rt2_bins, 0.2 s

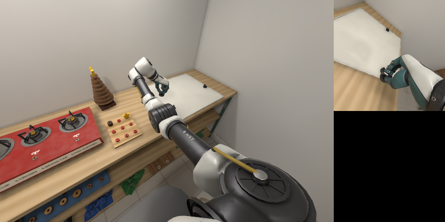R 622 -406 165, -1 0 -100, -16 -99 0, 6, tips 15 37 124, 24 58 125, 6 58 126, -10 43 55, -22 42 51. Base. Head -36 41. Camera 93 -52 611, 57 -43 -70, -58 -81 4

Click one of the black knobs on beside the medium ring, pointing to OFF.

0 128 128 128 128 128 128 255 128 128 128 128 128 128 128 128 128 128 128 128 128 128 128 121 178 134 128 128
